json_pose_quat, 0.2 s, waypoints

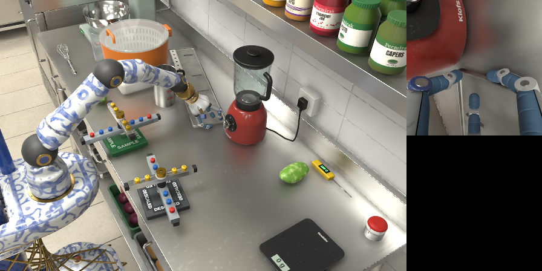R 747 37 28, 58 -18 -80, -53 66 -53, 43, tips 0 -29 146, 25 15 146, -25 15 147. Base. Camera 27 -1113 1107, 38 65 -65, 87 -49 2
{"arm": {"position": [0.747, 0.037, 0.028], "rotation": [0.246, -0.360, 0.877, -0.201], "gripper": 0.043, "thumb": [0.000, -0.029, 0.146], "index": [0.025, 0.015, 0.146], "middle": [-0.025, 0.015, 0.147]}, "base": [0.000, 0.000, 0.000]}

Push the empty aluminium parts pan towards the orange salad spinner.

{"arm": {"position": [0.766, 0.052, 0.028], "rotation": [0.257, -0.367, 0.873, -0.190], "gripper": 0.042, "index": [0.022, 0.016, 0.146], "middle": [-0.026, 0.015, 0.147]}}
